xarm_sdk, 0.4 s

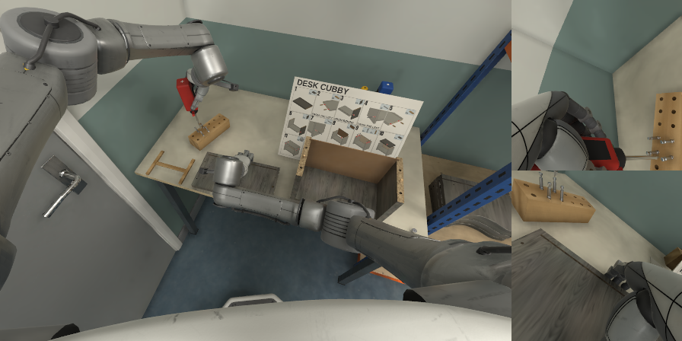R 609 17 807, -2 1 -100, 94 -35 -2, 104, tips 6 -37 116, 25 136 118, 7 137 118, -12 136 114. L 798 150 1022, -5 44 -89, -99 -12 -1, 35, tips 14 -24 134, 26 -74 135, 6 -76 136, -10 -77 131. Base. Head -5 56. Camera 128 -6 1568, 55 -5 -83, -9 -100 0
right.set_servo_cartesian([609.4, 17.3, 806.7, -178.7, -0.1, 69.6])
right.set_gripper_position(850)
right.move_thumb(5.9, -37.4, 116.2)
right.move_index(24.9, 136.5, 117.7)
right.move_middle(6.5, 136.6, 117.9)
right.move_ring(-11.7, 136.3, 114.4)
left.set_servo_cartesian([797.5, 150.1, 1022.0, -179.3, 26.5, -82.6])
left.set_gripper_position(287)
left.move_thumb(14.1, -23.7, 134.3)
left.move_index(26.3, -74.2, 135.5)
left.move_middle(6.0, -75.7, 135.8)
left.move_ring(-10.5, -76.6, 131.4)
base.move(0.0, 0.0, 0.0)
head.move(-5.1, 55.9)

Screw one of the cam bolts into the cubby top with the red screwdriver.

right.set_servo_cartesian([609.2, 17.5, 803.7, -179.1, -0.1, 69.6])
right.move_thumb(5.0, -32.3, 119.6)
right.move_index(24.9, 135.5, 117.7)
right.move_middle(6.5, 135.9, 118.0)
right.move_ring(-11.6, 135.5, 114.8)
left.set_servo_cartesian([793.2, 155.2, 1014.8, -179.2, 24.5, -82.1])
left.set_gripper_position(167)
left.move_thumb(19.1, -82.7, 101.3)
left.move_index(21.1, -39.5, 120.4)
left.move_middle(5.3, -55.6, 128.4)
left.move_ring(-11.0, -66.8, 128.6)
